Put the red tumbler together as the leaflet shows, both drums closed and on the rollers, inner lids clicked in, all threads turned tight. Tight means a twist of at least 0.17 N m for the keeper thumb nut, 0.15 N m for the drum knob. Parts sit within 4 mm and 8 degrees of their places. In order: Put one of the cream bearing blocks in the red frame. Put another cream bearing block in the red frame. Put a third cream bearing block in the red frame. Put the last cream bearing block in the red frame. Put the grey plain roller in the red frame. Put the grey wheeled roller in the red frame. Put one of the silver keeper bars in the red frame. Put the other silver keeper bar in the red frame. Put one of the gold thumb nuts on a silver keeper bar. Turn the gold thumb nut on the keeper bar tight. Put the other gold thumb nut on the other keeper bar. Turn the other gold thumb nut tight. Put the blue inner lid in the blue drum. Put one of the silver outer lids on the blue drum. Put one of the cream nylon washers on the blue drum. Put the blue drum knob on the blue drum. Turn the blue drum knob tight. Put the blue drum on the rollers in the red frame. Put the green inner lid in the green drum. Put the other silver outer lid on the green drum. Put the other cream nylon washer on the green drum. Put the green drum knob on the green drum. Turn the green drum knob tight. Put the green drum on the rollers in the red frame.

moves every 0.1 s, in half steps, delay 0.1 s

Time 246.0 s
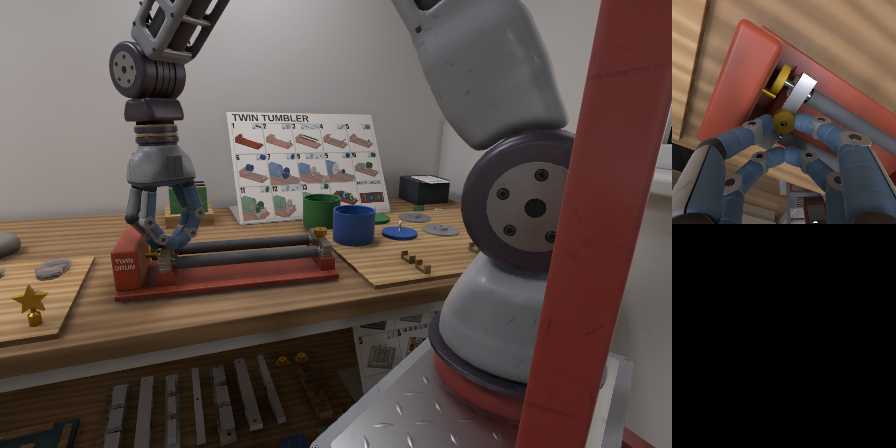C516 R437556402505600495567500574017t518484646i518517646m482505642r482495642e499433371

hold
R497500497500530500500i499468484m500481489
R493500493500558500500
R491500494500564500500
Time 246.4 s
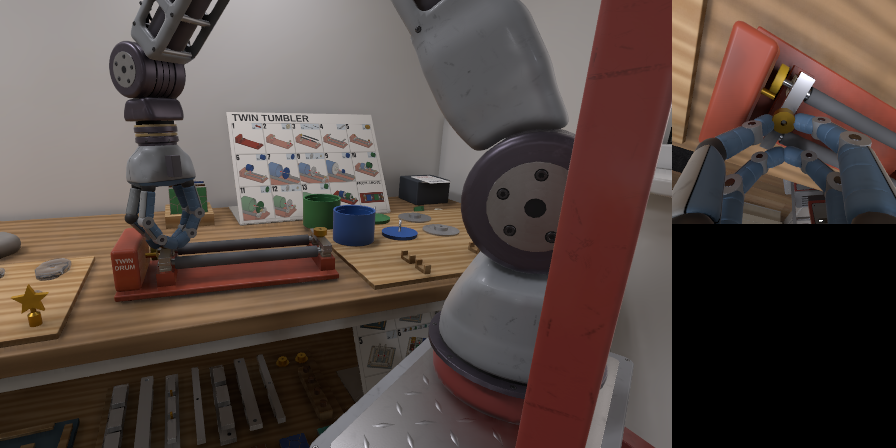C516 R437556402505600495573500568017t518484646i518517646m482505642r482495642e498433371

R493500496500556500500
R496500499500534500500t501522490i499469484r500518490
hold
Ri499469485
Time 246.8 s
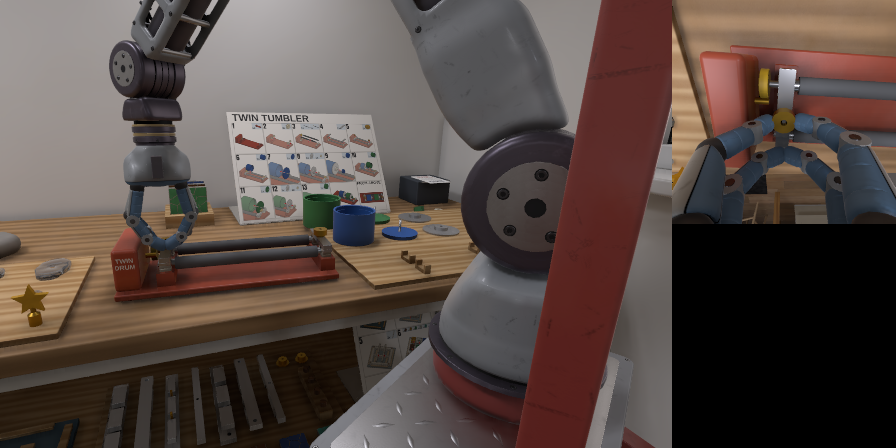C516 R435556401503600493593500536017t518484646i518517646m482505642r482495642e498433371

Ri499469485m500482490
Rt501517493i499476490m500486493r500514493
Rt500506498i500491497m500495498r500505498
R500500500500498500500t500499500i500500501m500500499r500499500
R501500501500486500500i500501500m500501500
R504500501500470500500
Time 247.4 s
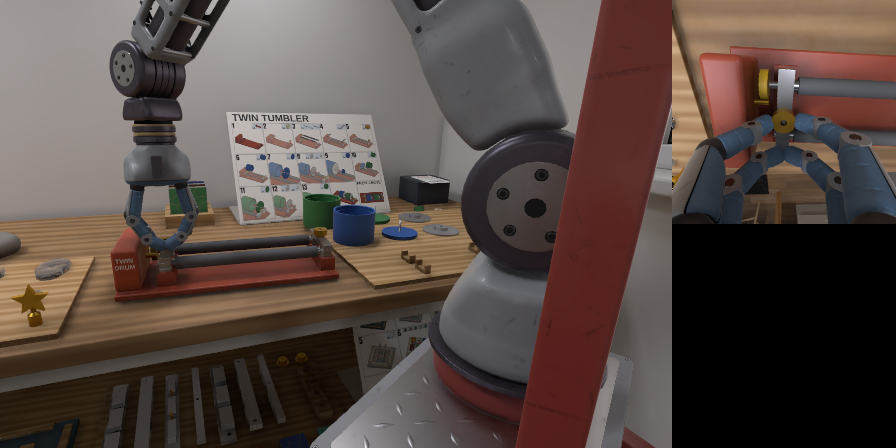C516 R435556401503600493593500536019t517483646i518518646m482506643r482494643e498433371

R507500504500444500500t500500499i500500499r500500499
R509500508500422500500t500497500i500502500m500502500r500498500
R510500513500402500500t500495500i500504500m500504500r500497500
R509500514500394500500i500504499m500503500r500497500
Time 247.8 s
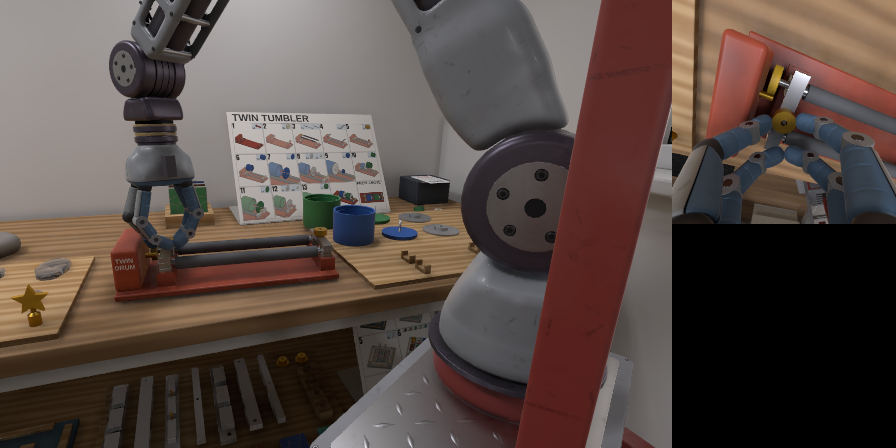C516 R437556402505600495572500569023t518481646i518520646m482507643r482492642e498433371

R504500513500406500500t500498500i500502500m500505501r500495501
R502500510500430500500t500501500m500509503r500491503
R500500506500462500500t501501500m500510503r500490503
R501500501500486500500i500499500
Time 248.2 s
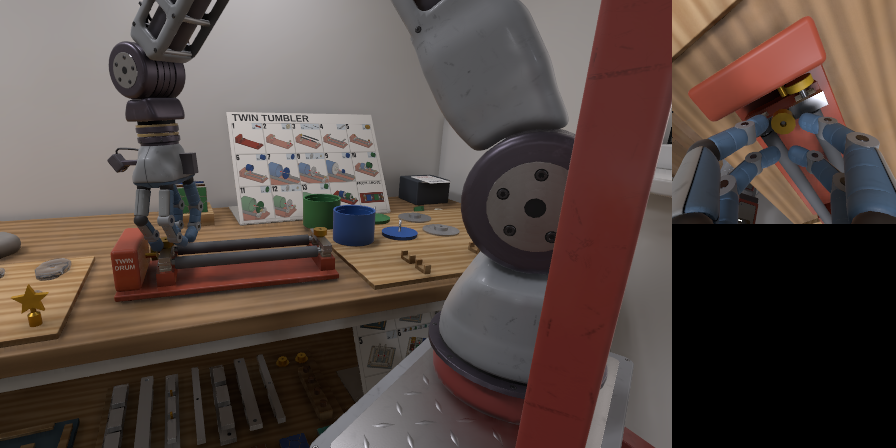C516 R438556405507600499513500599030t518477646i518523646m482513644r482487643e498433371

R500500500m500505501r500495501
Rm500503501r500497501
Rt500501500m500500501r500499501
R501500499500502500500t500504500i500496500m500497501r500503501
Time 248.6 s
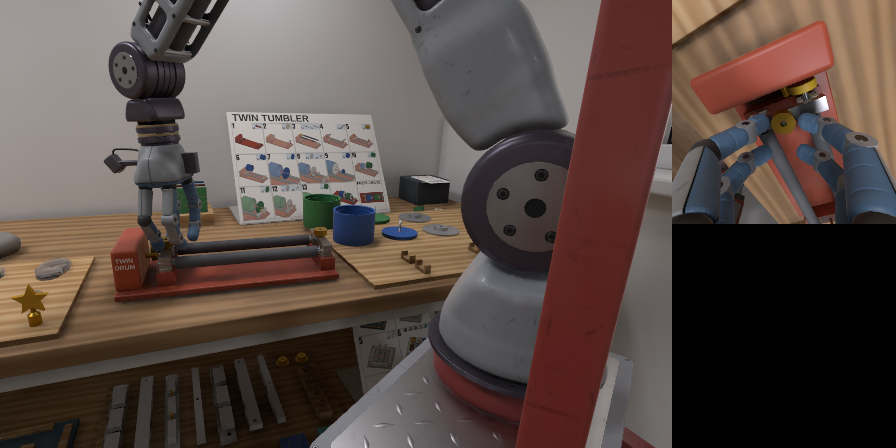C516 R438556405507600500506500600029t519478646i518523646m482521646r482479646e498433371

Rt500504500m500496500
R501500501500502500500t500504500i500496500m500495500r500504500
R500500500500504500500t500504500i500496500m500495500r500505500
R501500499500510500500t500499500i500496500
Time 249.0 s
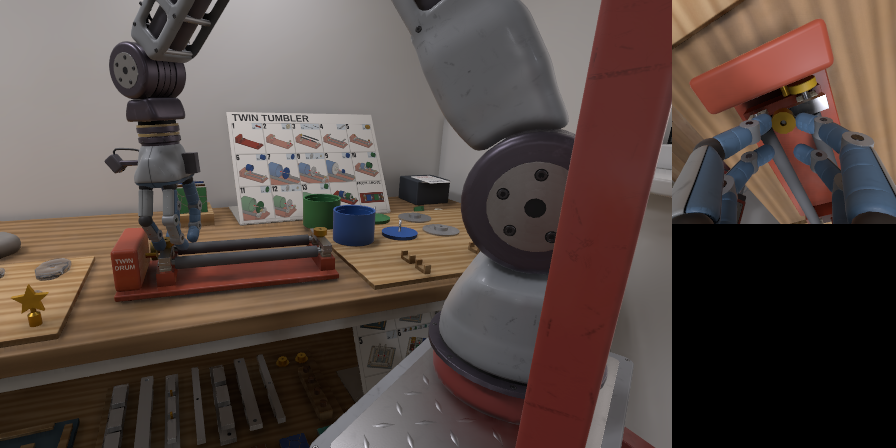C516 R438556405507600500508500600022t519481647i518519646m482517647r482482646e499433371

R500500497500518500500t500504498i500494498m500494498r500506498
R499500496500528500500t500515494i500479491m500480491r500519491
R499500496500534500500t500525488i500467482m500469481r500531482
R499500496500534500500t500527486i500463478m500470480r500530481
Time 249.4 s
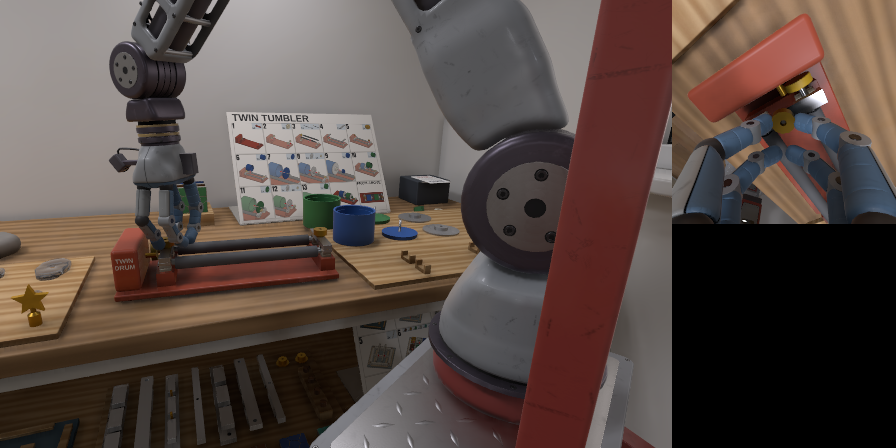C516 R438556404507600499521500598019t519483646i518517646m482509644r482490644e499433371

R499500496500530500500t500527486i500464479m500475484r500525485
R500500497500518500500t500526487i500465480m500476485r500524486
Ri500465481m500476486
Rt501525488m500477486r500523487
